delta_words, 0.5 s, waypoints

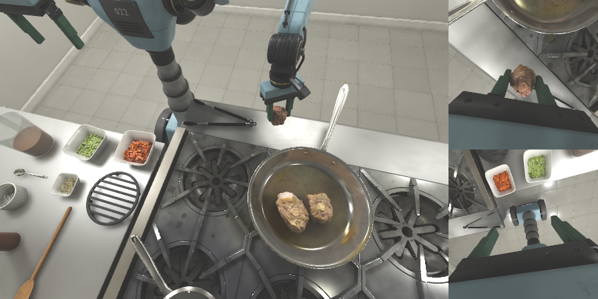R -430 297 452, 0 100 0, -96 0 27, 110. L 130 557 384, 6 97 -22, -97 0 -26, 49. Camera 666, -7 90 43, 100 8 0

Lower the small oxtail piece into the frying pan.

R near 1 L right 21 up 5 near 158 tipaway 0 close 3
